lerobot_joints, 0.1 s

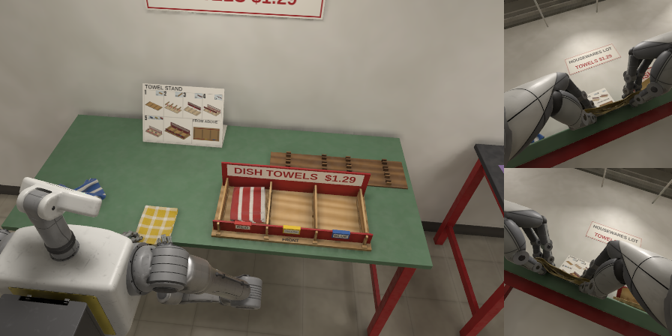R joints 19 36 -85 92 -93 -74 137, 458 -52 16, 85 35 -40, 42 0 91, 2, tips 16 36 135, 24 52 135, 7 55 136, -11 54 133. L joints 13 35 -77 92 -98 -67 138, 458 46 15, 84 -36 -40, -43 1 -91, 1, tips 16 -37 135, 27 -53 136, 6 -57 137, -11 -52 131. Torso joints 763. Base. Camera -453 -502 1363, 71 6 -70, 10 -99 1
{"right_j1.pos": 18.5, "right_j2.pos": 36.1, "right_j3.pos": -85.0, "right_j4.pos": 91.9, "right_j5.pos": -92.8, "right_j6.pos": -73.8, "right_j7.pos": 137.4, "right_grip.pos": 2, "right_thumb_x.pos": 16.0, "right_thumb_y.pos": 35.7, "right_thumb_z.pos": 135.4, "right_index_x.pos": 23.9, "right_index_y.pos": 52.3, "right_index_z.pos": 134.9, "right_middle_x.pos": 6.7, "right_middle_y.pos": 55.1, "right_middle_z.pos": 135.7, "right_ring_x.pos": -11.1, "right_ring_y.pos": 53.6, "right_ring_z.pos": 132.7, "left_j1.pos": 13.2, "left_j2.pos": 34.9, "left_j3.pos": -76.9, "left_j4.pos": 91.6, "left_j5.pos": -98.4, "left_j6.pos": -66.7, "left_j7.pos": 138.3, "left_grip.pos": 1, "left_thumb_x.pos": 16.3, "left_thumb_y.pos": -37.5, "left_thumb_z.pos": 135.3, "left_index_x.pos": 26.6, "left_index_y.pos": -53.4, "left_index_z.pos": 135.5, "left_middle_x.pos": 6.4, "left_middle_y.pos": -56.7, "left_middle_z.pos": 136.5, "left_ring_x.pos": -11.4, "left_ring_y.pos": -51.5, "left_ring_z.pos": 131.3, "t1.pos": 762.7, "forward.pos": 0.0, "left.pos": 0.0, "turn_left.pos": 0.0}

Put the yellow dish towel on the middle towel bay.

{"right_j1.pos": 18.5, "right_j2.pos": 36.6, "right_j3.pos": -84.7, "right_j4.pos": 93.5, "right_j5.pos": -92.0, "right_j6.pos": -73.3, "right_j7.pos": 136.3, "right_grip.pos": 0, "right_thumb_x.pos": 18.9, "right_thumb_y.pos": 59.0, "right_thumb_z.pos": 127.5, "right_index_x.pos": 21.9, "right_index_y.pos": 43.0, "right_index_z.pos": 130.7, "right_middle_x.pos": 6.1, "right_middle_y.pos": 49.2, "right_middle_z.pos": 132.5, "right_ring_x.pos": -11.1, "right_ring_y.pos": 51.2, "right_ring_z.pos": 131.7, "left_j1.pos": 13.2, "left_j2.pos": 35.3, "left_j3.pos": -76.6, "left_j4.pos": 93.1, "left_j5.pos": -97.7, "left_j6.pos": -66.1, "left_j7.pos": 137.2, "left_grip.pos": 0, "left_thumb_x.pos": 19.0, "left_thumb_y.pos": -59.1, "left_thumb_z.pos": 127.6, "left_index_x.pos": 22.5, "left_index_y.pos": -41.9, "left_index_z.pos": 130.7, "left_middle_x.pos": 5.9, "left_middle_y.pos": -48.5, "left_middle_z.pos": 132.4, "left_ring_x.pos": -11.4, "left_ring_y.pos": -52.1, "left_ring_z.pos": 131.3, "t1.pos": 762.7, "forward.pos": 0.1, "left.pos": 0.2, "turn_left.pos": 0.0}
